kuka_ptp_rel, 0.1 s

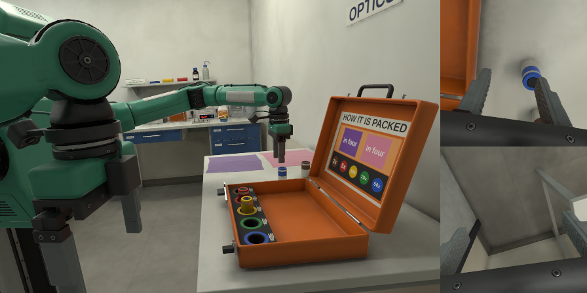R joints 116 70 -99 122 -74 98 -127, 451 -341 185, 0 0 -100, 0 100 0, 110. L joints 103 36 -104 73 102 -87 45, 712 271 115, -1 0 -100, -17 99 0, 52. Torso joints 511. Base. Camera 622 -571 360, -13 96 -23, 99 12 -7

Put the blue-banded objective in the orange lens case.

R: PTP_REL {A1 -0.04, A2 0.03, A3 -0.03, A4 0.06, A5 -0.06, A6 -0.06, A7 0.01}
L: PTP_REL {A1 -0.06, A2 -0.01, A3 -0.93, A4 -1.83, A5 0.42, A6 0.52, A7 -1.97}
